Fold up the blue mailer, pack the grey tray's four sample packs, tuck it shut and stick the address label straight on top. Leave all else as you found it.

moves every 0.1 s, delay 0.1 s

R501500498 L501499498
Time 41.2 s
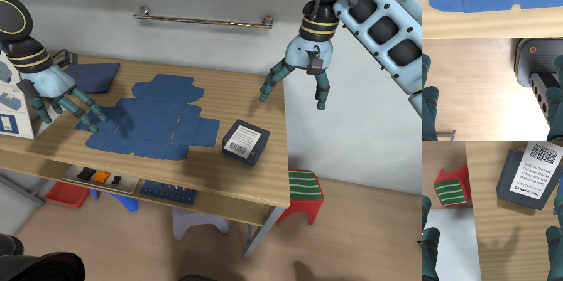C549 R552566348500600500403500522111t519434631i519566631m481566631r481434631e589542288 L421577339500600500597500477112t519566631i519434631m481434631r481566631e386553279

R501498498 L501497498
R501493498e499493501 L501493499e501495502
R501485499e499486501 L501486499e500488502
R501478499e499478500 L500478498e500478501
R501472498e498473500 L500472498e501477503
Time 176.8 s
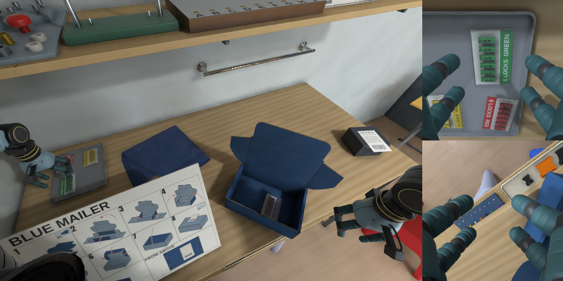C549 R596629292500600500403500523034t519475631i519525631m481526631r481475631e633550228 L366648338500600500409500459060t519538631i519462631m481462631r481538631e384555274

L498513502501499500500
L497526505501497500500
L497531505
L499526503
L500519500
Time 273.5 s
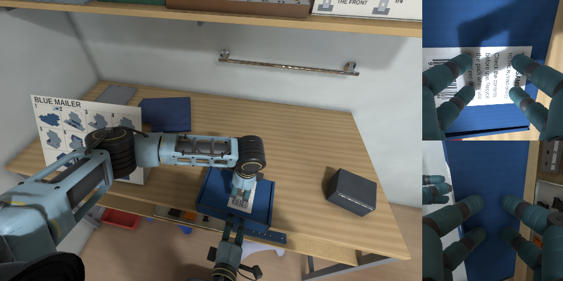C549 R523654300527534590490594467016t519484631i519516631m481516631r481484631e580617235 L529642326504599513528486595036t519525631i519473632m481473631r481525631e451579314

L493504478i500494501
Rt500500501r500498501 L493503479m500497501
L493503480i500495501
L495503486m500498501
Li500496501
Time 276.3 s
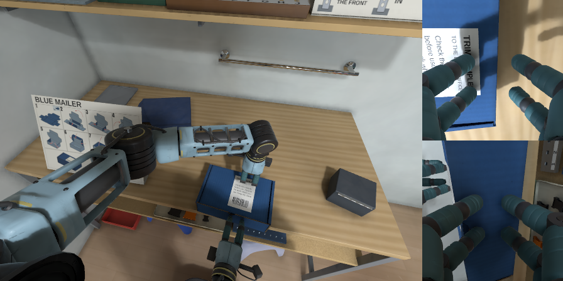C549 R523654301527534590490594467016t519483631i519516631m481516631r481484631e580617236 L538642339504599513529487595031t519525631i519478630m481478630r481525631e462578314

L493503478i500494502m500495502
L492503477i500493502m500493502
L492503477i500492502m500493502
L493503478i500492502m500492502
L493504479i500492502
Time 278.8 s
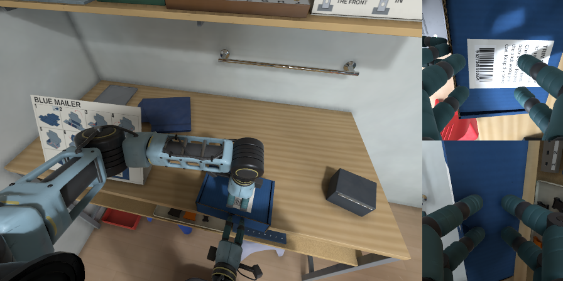C549 R523654301527534590490594467016t519483631i519516631m481516631r481484631e580617236 L521631319504599512523488597047t519531631i519468631m481468631r481531631e441577315

R505500516 L430482530494487501500
R505499517 L426484531494486501500
R505499516 L424486532494485502500
R504499512r500499500 L426488531494485502500
R503500507 L445492522495489502500
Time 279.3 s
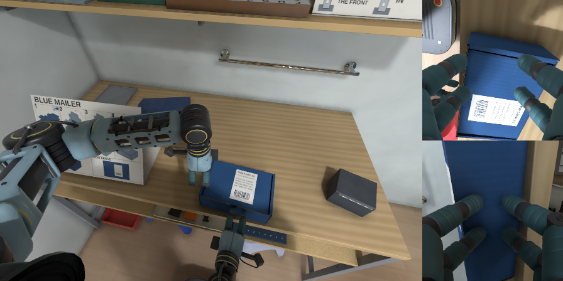C549 R526654308527534590490594467016t519483631i519516631m481516631r481484631e582616238 L491623332502600504502496600046t519531631i519468631m481469631r481531631e414570308

R502500503 L471496511
L491499503499498501500
hold
hold
hold
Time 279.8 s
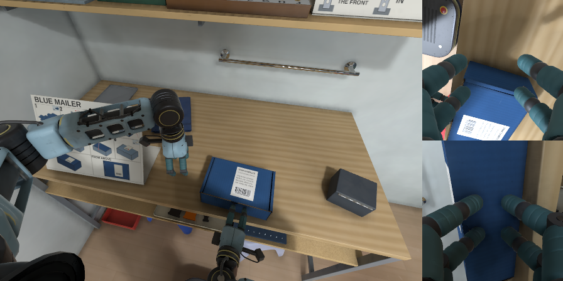C549 R526654310527534590490594467016t519483631i519516631m481516631r481484631e582616239 L480622337501600500495500600046t519531631i519468631m481469631r481531631e410568305

hold
hold
R501499498 L501499498
hold
hold
hold
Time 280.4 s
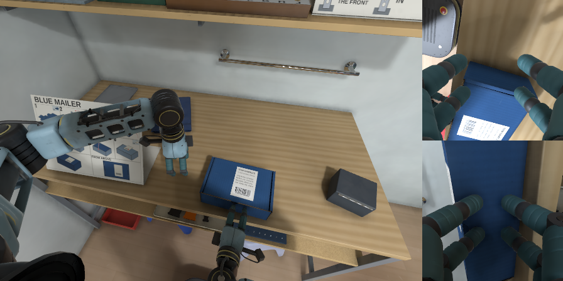C549 R526654310527534590490594467016t519483631i519516631m481516631r481484631e582616239 L480622336500600500495500600046t519531631i519468631m481469631r481531631e410568305

R498497491t500497500i500504500m500503500r500497500
R497494484t500485500i500515500m500515500r500485500
R506487481498500501500
R520479483495500501500
R539468485491500502500
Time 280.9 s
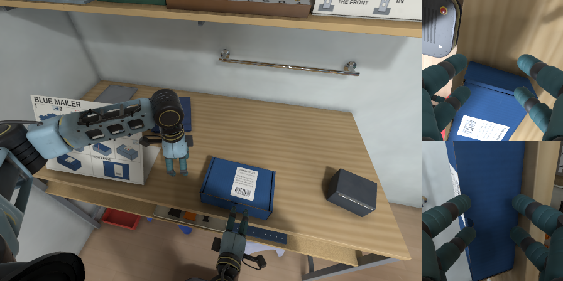C549 R528650304527537589490593464043t519470631i519529631m481529631r481471631e586615236 L480622336500600500495500600046t519531631i519468631m481469631r481531631e410568305

R553460486488501504500e556475489
R558456491486502506500
R555456499486504507500
R551455511485511504500
R545457518484517501500
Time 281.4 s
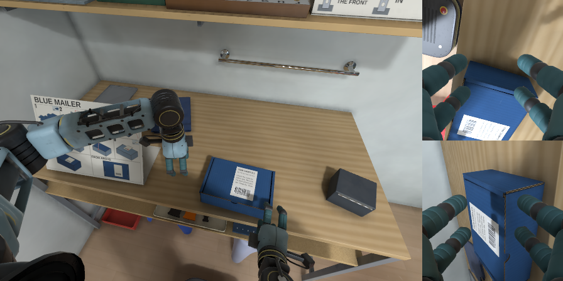C549 R551632302527557578480582446046t519468631i519531631m481531631r481469631e607603233 L480622336500600500495500600046t519531631i519468631m481469631r481531631e409568305

R530469515488515499500
R514484507
hold
hold
hold
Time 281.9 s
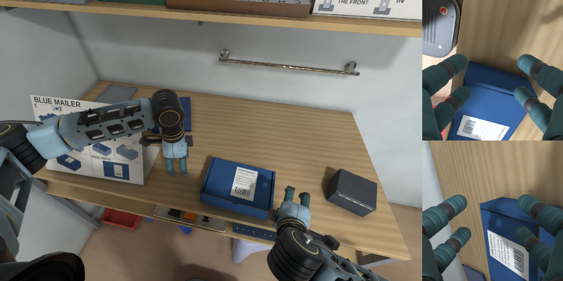C549 R559624306536565567474576441046t519468631i519531631m481531631r481469631e607603237 L480622336500600500495500600046t519531631i519468631m481469631r481531631e410568305

hold
hold
hold
hold
hold
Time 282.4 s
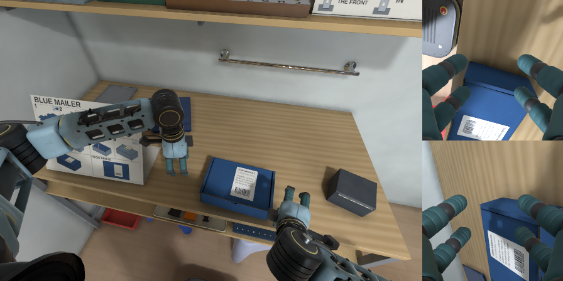C549 R559624306537564567474576441046t519468631i519531631m481531631r481469631e607603237 L480622336500600500495500600046t519531631i519468631m481469631r481531631e410568305

hold
hold
hold
hold
hold
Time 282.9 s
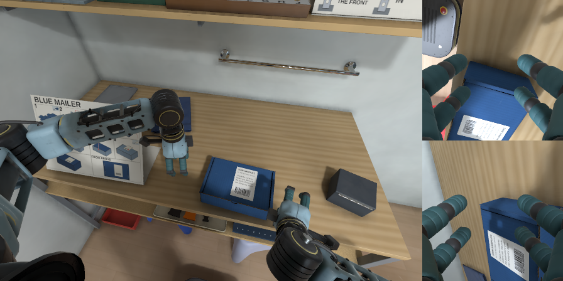C549 R559624306537564567474576441046t519468631i519531631m481531631r481469631e607603237 L480622336500600500495500600046t519531631i519468631m481469631r481531631e410568305

done
